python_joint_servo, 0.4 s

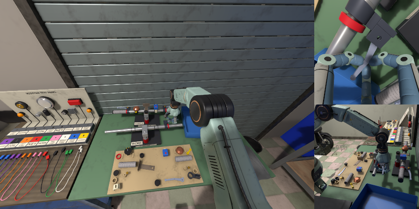R joints -6 47 67 0 57 -7, 613 72 107, 1 2 -100, 98 22 1, 9, tips 0 -14 132, 11 6 132, -10 5 132. Torso joints 279. Base. Camera 56 207 740, 77 -2 -64, -3 -100 0
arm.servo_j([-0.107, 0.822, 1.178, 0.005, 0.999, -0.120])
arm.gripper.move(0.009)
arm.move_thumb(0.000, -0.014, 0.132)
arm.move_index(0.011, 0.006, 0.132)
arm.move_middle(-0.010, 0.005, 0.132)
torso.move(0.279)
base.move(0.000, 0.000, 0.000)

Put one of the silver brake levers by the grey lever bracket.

arm.servo_j([-0.112, 0.829, 1.170, 0.004, 1.008, -0.115])
arm.gripper.move(0.000)
arm.move_thumb(0.000, -0.009, 0.129)
arm.move_index(0.010, 0.001, 0.130)
arm.move_middle(-0.010, 0.002, 0.130)
